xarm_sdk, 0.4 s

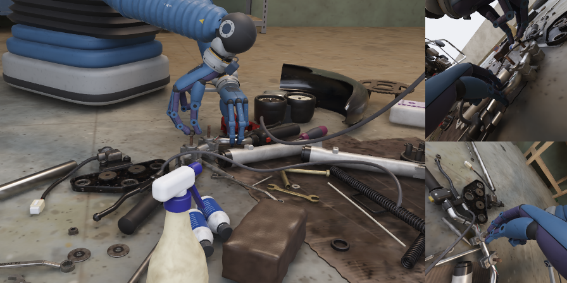R 748 -354 102, 5 3 -100, -90 -44 -5, 11, tips 16 32 144, 24 56 143, 6 59 143, -9 33 64. L 777 -217 33, 32 -30 -90, -66 61 -44, 19, tips 15 -23 145, 24 -57 141, 6 -57 141, -9 -35 59. Camera 1291 -1135 442, -50 79 -37, 84 54 3
right.set_servo_cartesian([747.6, -354.4, 101.7, -177.0, 0.2, -64.0])
right.set_gripper_position(80)
right.move_thumb(15.7, 31.9, 144.2)
right.move_index(24.1, 56.1, 142.5)
right.move_middle(6.4, 59.4, 143.3)
right.move_ring(-8.7, 33.4, 63.7)
left.set_servo_cartesian([777.0, -216.5, 33.5, -154.0, 0.0, -132.4])
left.set_gripper_position(139)
left.move_thumb(14.5, -23.0, 144.8)
left.move_index(24.1, -57.1, 141.4)
left.move_middle(6.0, -56.9, 141.5)
left.move_ring(-8.8, -35.2, 58.6)

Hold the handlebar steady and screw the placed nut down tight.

right.set_servo_cartesian([745.8, -354.6, 100.6, -175.5, 1.2, -23.2])
right.set_gripper_position(154)
right.move_thumb(15.7, 23.8, 145.2)
right.move_index(24.1, 60.5, 142.5)
right.move_middle(6.4, 62.5, 142.1)
right.move_ring(-8.7, 32.4, 65.7)
left.set_servo_cartesian([777.7, -217.3, 33.9, -153.9, 0.0, -132.3])
left.set_gripper_position(28)
left.move_thumb(17.5, -58.6, 140.6)
left.move_index(20.5, -42.1, 135.4)
left.move_middle(5.4, -42.7, 134.7)
left.move_ring(-8.8, -36.0, 58.1)
